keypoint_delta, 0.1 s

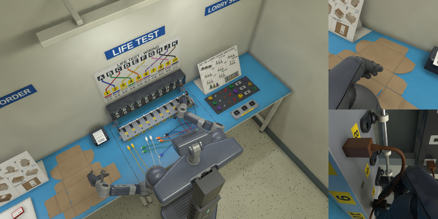R 121 1792 1227, 61 65 46, -48 -16 86, 4, tips 13 34 124, 16 60 125, 6 45 63, -10 43 56, -22 42 51. L -523 1675 570, 10 77 63, 99 0 -15, 96, tips 15 12 123, 21 -106 124, 4 -106 125, -13 -107 122, -28 -104 102. Base. Camera 1855, -4 84 54, 100 5 0

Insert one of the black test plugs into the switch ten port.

R502505501498500501502502494t504517494i502483494m500500500r500500500l501499500 L500500501500500499500500499 B500500500
